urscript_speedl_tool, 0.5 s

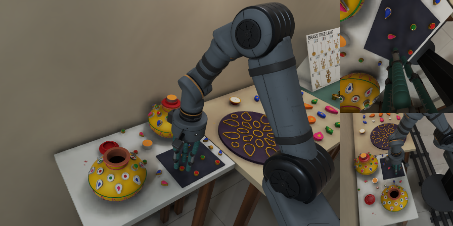R 89 627 580, 0 100 -1, 94 1 33, 30. Base. Camera 1426, 4 59 81, 100 -7 0

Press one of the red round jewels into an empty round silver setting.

speedl(in_tool([0.002, 0.000, 0.013, -0.02, 0.00, -0.17]), a=5)
rq_move(195)
set_base([0.000, 0.000, 0.000])
